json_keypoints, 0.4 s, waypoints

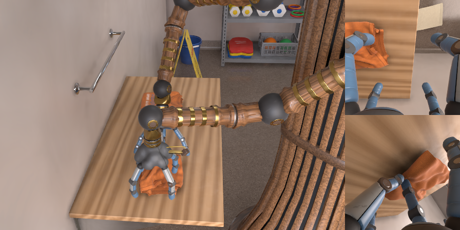R 419 -456 41, 32 35 -88, 59 65 47, 0, tips 0 -9 182, 116 0 177, 0 9 183, -116 0 177. L 600 -235 148, 1 0 -100, -5 100 0, 160, tips 0 90 179, 89 0 179, 0 -90 179, -89 0 179. Base. Camera 1083 544 1080, -48 -66 -57, -79 61 -3
{"right": {"points": [380.6, -497.5, 146.7, 412.8, -462.1, 36.1, 424.7, -449.1, 45.6], "thumb": [0.0, -8.8, 181.8], "index": [115.8, -0.1, 177.3], "middle": [0.0, 8.8, 183.3], "ring": [-116.1, 0.2, 176.7]}, "left": {"points": [599.3, -235.4, 268.4, 595.7, -145.2, 148.5, 604.6, -325.3, 148.4], "thumb": [0.0, 90.1, 179.4], "index": [89.1, -0.4, 179.2], "middle": [0.1, -89.8, 179.0], "ring": [-89.1, 0.1, 179.1]}, "base": [0.0, 0.0, 0.000]}

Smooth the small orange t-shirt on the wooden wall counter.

{"right": {"points": [381.7, -496.6, 149.8, 413.4, -462.0, 38.9, 425.3, -448.9, 48.2], "thumb": [0.0, 22.6, 160.3], "index": [116.3, -0.1, 176.7], "middle": [-0.1, -36.3, 151.8], "ring": [-115.7, 0.2, 176.8]}, "left": {"points": [600.5, -233.1, 270.0, 597.2, -143.5, 149.5, 604.4, -323.9, 150.4], "thumb": [0.0, 90.2, 179.3], "index": [88.9, -0.3, 179.1], "middle": [-0.7, -89.9, 178.9], "ring": [-88.8, 0.1, 179.0]}, "base": [0.1, 0.2, 0.000]}
